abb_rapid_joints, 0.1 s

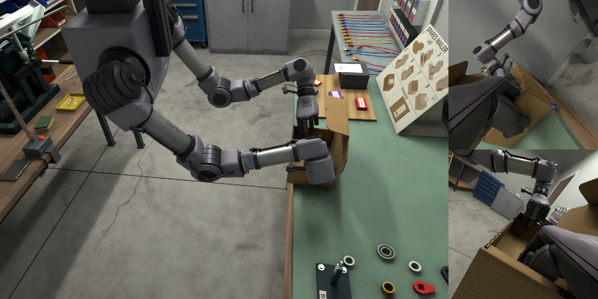R joints 27 -9 78 46 -91 -68, 547 -22 853, -1 33 -94, 18 93 32, 0, tips 21 44 81, 21 50 125, 5 43 74, -11 40 66, -27 37 60. L joints 27 0 87 52 -103 -86, 546 116 884, 20 -24 -95, 19 96 -20, 9, tips 15 -38 122, 22 -62 125, 5 -62 124, -12 -43 57, -28 -40 52. Torso joints 464. Base. Camera 367 -829 1660, -10 73 -67, 99 9 -5
T_ROB_R: MoveAbsJ [27.4,-9.5,77.8,46.3,-91.2,-67.8], vmax, fine, tool0;
T_ROB_R: g_MoveTo 0.0;
T_ROB_R: Set_thumb [20.8,43.8,80.7];
T_ROB_R: Set_index [20.6,49.7,125.3];
T_ROB_R: Set_middle [5.0,43.3,74.3];
T_ROB_R: Set_ring [-11.3,40.0,66.0];
T_ROB_R: Set_little [-27.0,37.2,59.8];
T_ROB_L: MoveAbsJ [27.4,-0.1,87.3,52.0,-102.8,-86.4], vmax, fine, tool0;
T_ROB_L: g_MoveTo 9.2;
T_ROB_L: Set_thumb [15.5,-38.0,122.1];
T_ROB_L: Set_index [21.8,-62.2,124.9];
T_ROB_L: Set_middle [5.0,-62.1,124.4];
T_ROB_L: Set_ring [-11.7,-42.5,56.6];
T_ROB_L: Set_little [-27.7,-40.1,51.8];
Set_torso [463.8];
Set_base [0.0,0.0,0.0];

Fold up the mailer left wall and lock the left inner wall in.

T_ROB_R: MoveAbsJ [26.8,-9.4,77.2,45.5,-90.9,-68.4], vmax, fine, tool0;
T_ROB_R: Set_thumb [20.7,43.7,80.8];
T_ROB_R: Set_index [20.7,48.6,124.6];
T_ROB_R: Set_middle [5.0,43.7,73.9];
T_ROB_R: Set_ring [-11.2,40.0,65.9];
T_ROB_R: Set_little [-26.9,37.2,59.7];
T_ROB_L: MoveAbsJ [27.7,2.4,85.7,59.3,-101.6,-86.5], vmax, fine, tool0;
T_ROB_L: g_MoveTo 0.3;
T_ROB_L: Set_thumb [18.5,-61.6,112.1];
T_ROB_L: Set_index [20.0,-45.3,119.4];
T_ROB_L: Set_middle [5.0,-48.8,118.8];
T_ROB_L: Set_ring [-11.7,-43.5,55.6];
T_ROB_L: Set_little [-27.7,-40.1,50.8];
Set_base [0.0,-0.1,0.0];
